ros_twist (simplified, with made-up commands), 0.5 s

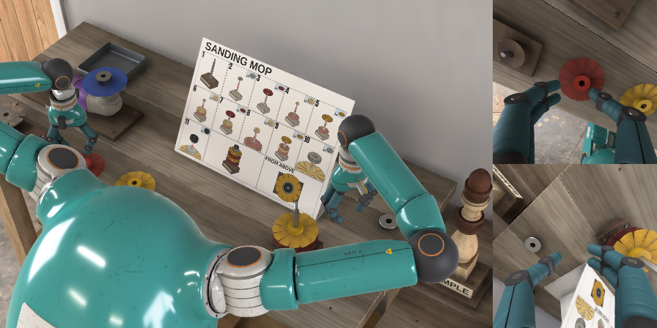R 448 -243 122, 1 2 -100, -83 56 0, 39, tips 0 -29 146, 12 27 146, -12 27 147. L 301 436 63, -1 1 -100, 42 -91 -1, 42, tips 0 30 146, 12 -29 147, -12 -29 147. Base. Camera -601 -761 1468, 56 42 -72, 57 -82 -3

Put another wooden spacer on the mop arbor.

right_twist: {linear: {x: 0.225, y: 0.035, z: -0.072}, angular: {x: 0.04, y: -0.04, z: -0.15}}
right_gripper: {position: 0.039}
right_thumb: {thumb_x: 0.000, thumb_y: 0.000, thumb_z: 0.000}
right_index: {index_x: 0.000, index_y: 0.000, index_z: 0.000}
right_middle: {middle_x: 0.000, middle_y: 0.000, middle_z: 0.000}
left_twist: {linear: {x: 0.000, y: 0.000, z: 0.000}, angular: {x: 0.00, y: 0.00, z: 0.00}}
left_gripper: {position: 0.042}
left_thumb: {thumb_x: 0.000, thumb_y: 0.000, thumb_z: 0.000}
left_index: {index_x: 0.000, index_y: 0.000, index_z: 0.000}
left_middle: {middle_x: 0.000, middle_y: 0.000, middle_z: 0.000}
cmd_vel: {linear: {x: 0.000, y: 0.000}, angular: {z: 0.000}}
